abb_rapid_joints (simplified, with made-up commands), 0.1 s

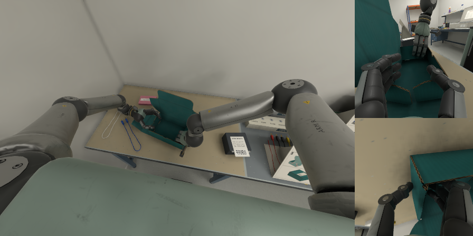R joints 85 8 -119 113 -61 -37 114, 413 14 38, 34 12 -93, 18 97 19, 30, tips 0 -10 145, 23 42 146, 0 38 147, -23 37 146. L joints 60 43 -105 51 -47 91 81, 476 221 87, -22 -98 -5, -95 22 -20, 56, tips 0 38 145, 23 -36 147, 0 -36 147, -23 -36 147. Torso joints 808. Base. Head 11 56. Camera 120 14 703, 55 11 -83, 19 -98 0
T_ROB_R: MoveAbsJ [84.7,8.2,-119.0,113.2,-61.2,-37.4,113.5], v10, fine, tool0;
T_ROB_R: g_MoveTo 30.2;
T_ROB_R: Set_thumb [0.0,-9.9,145.3];
T_ROB_R: Set_index [23.0,41.7,146.0];
T_ROB_R: Set_middle [0.0,38.0,146.7];
T_ROB_R: Set_ring [-23.0,37.5,146.3];
T_ROB_L: MoveAbsJ [60.2,42.5,-104.8,50.6,-46.7,90.5,80.7], v10, fine, tool0;
T_ROB_L: g_MoveTo 56.3;
T_ROB_L: Set_thumb [0.0,38.0,144.5];
T_ROB_L: Set_index [23.0,-35.8,146.7];
T_ROB_L: Set_middle [0.0,-35.9,146.9];
T_ROB_L: Set_ring [-23.0,-36.3,146.5];
Set_torso [808.2];
Set_base [0.0,0.0,0.0];
Set_head [11.1,56.0];

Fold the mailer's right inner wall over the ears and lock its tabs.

T_ROB_R: MoveAbsJ [84.6,7.8,-118.8,112.6,-61.2,-37.0,113.3], v30, fine, tool0;
T_ROB_R: g_MoveTo 19.3;
T_ROB_R: Set_thumb [0.0,1.1,139.3];
T_ROB_R: Set_index [23.0,33.7,146.0];
T_ROB_R: Set_middle [0.0,31.0,145.7];
T_ROB_R: Set_ring [-23.0,30.4,145.3];
T_ROB_L: MoveAbsJ [59.0,40.6,-106.6,47.2,-44.4,93.0,81.1], v150, fine, tool0;
T_ROB_L: g_MoveTo 61.8;
T_ROB_L: Set_thumb [0.0,43.0,145.4];
T_ROB_L: Set_index [23.0,-36.2,146.8];
T_ROB_L: Set_middle [0.0,-36.3,146.9];
T_ROB_L: Set_ring [-23.0,-35.9,146.6];
Set_torso [806.7];
Set_base [0.1,0.0,0.0];
